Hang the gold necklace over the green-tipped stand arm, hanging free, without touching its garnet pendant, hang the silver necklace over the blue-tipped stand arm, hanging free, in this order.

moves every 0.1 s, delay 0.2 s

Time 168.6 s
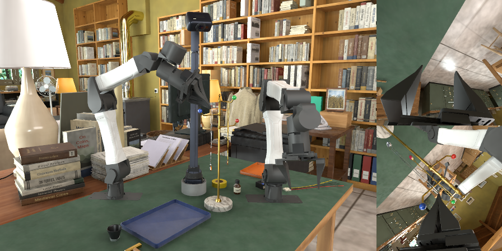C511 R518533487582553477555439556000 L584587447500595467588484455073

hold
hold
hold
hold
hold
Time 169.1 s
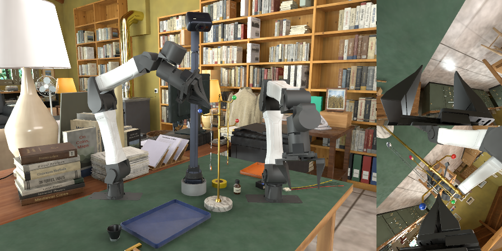C511 R518533487582553477555439556000 L584587447500595467588484455073

hold
hold
hold
hold
hold
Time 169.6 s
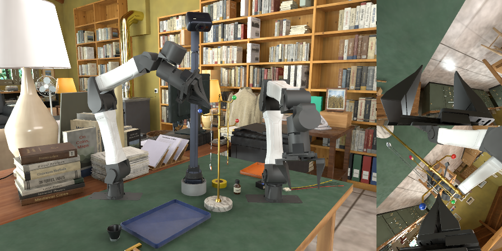C511 R518533487582553477555439556000 L584587447500595467588484455073

hold
hold
hold
hold
hold
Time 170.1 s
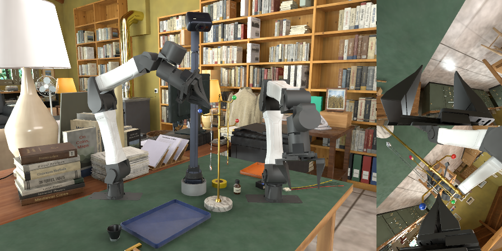C511 R518533487582553477555439556000 L584587447500595467588484455073

hold
hold
hold
hold
hold
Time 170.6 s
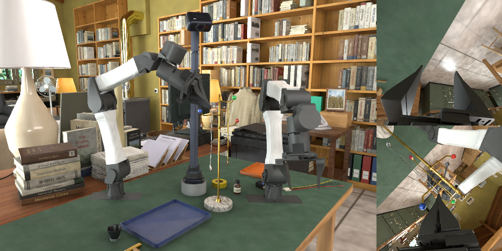C511 R518533487582553477555439556000 L584587447500595467588484455073

hold
hold
hold
hold
hold
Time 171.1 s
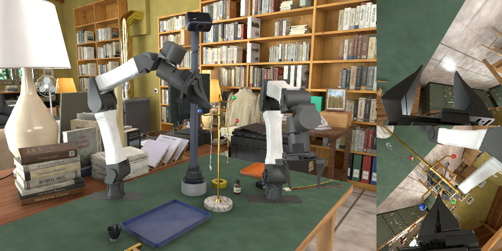C511 R518533487582553477555439556000 L584587447500595467588484455073

hold
hold
hold
hold
hold
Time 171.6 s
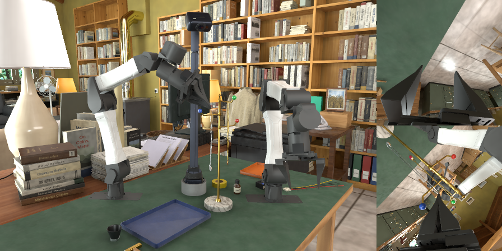C511 R518533487582553477555439556000 L584587447500595467588484455073

hold
hold
hold
hold
hold
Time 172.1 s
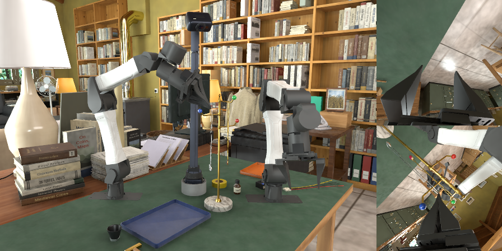C511 R518533487582553477555439556000 L584587447500595467588484455073

R501500501499500499500
R502501502500500499500
hold
R500499501500501499513
R500499501
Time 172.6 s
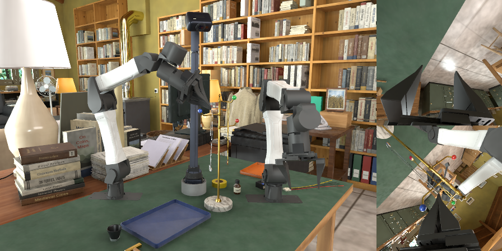C511 R518534487582553478555438556000 L584587447500595467588484455073

hold
hold
hold
hold
hold
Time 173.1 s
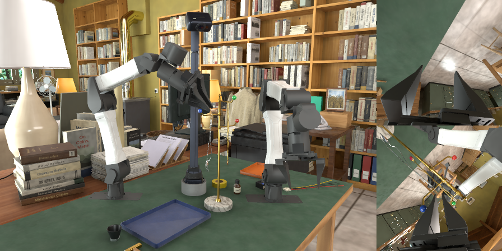C511 R518534487582553477555438556013 L584587447500595467588484455073

hold
R496495503
R492493506
R487490509500501500500
R483488511
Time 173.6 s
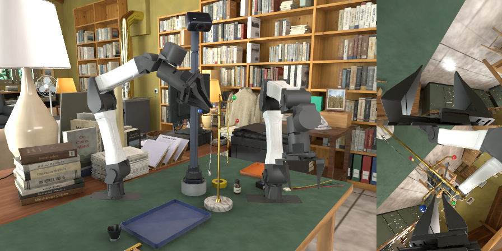C511 R517534487582553477555438556013 L584587447500595467588484455073

R479485512
R474482512499502500510
R466481507498505501500
R457483501496508503528
R450489493497512504500
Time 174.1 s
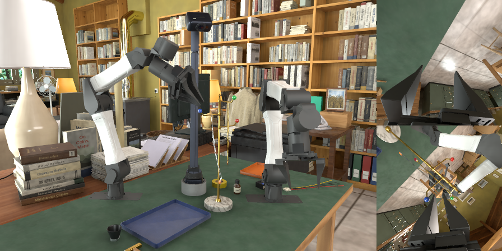C511 R508529491580554475558440556023 L584587447500595467588484455073

R447496487499516505523
R450504484502517505500
R455508485503516505509
R465507488503512504500
R476506493502508503500
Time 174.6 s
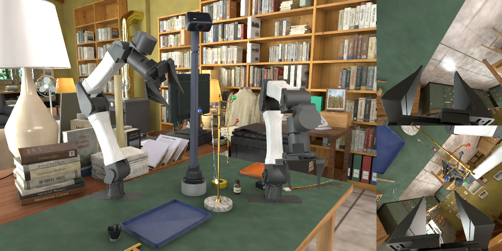C511 R486528486568560459573445541075 L584587447500595467588484455073

R487505497502504502500
hold
R497503502
hold
hold
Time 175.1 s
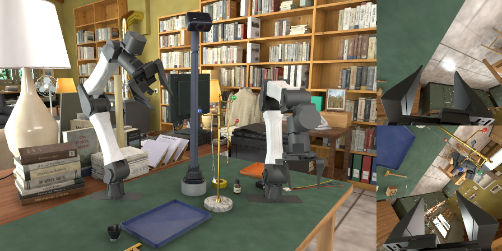C511 R480529483564562454577446535075 L584587447500595467588484455073

hold
hold
hold
hold
hold
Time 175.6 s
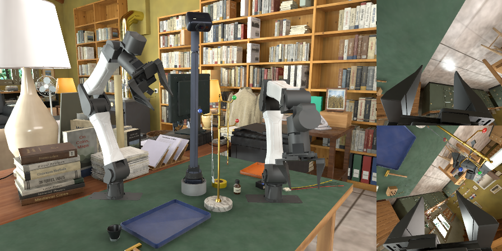C511 R480529483564562454577446535075 L584587447500595467588484455073

hold
hold
hold
hold
hold
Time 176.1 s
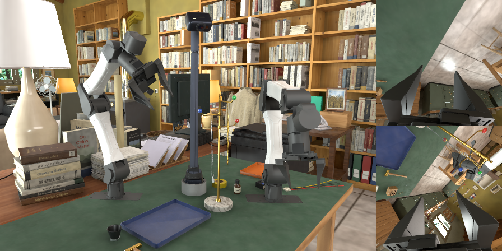C511 R480529483564562454577446535075 L584587447500595467588484455073

hold
hold
hold
hold
hold
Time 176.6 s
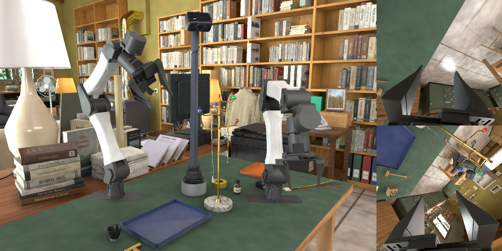C511 R480529483564562454577446535075 L584587447500595467588484455073

done
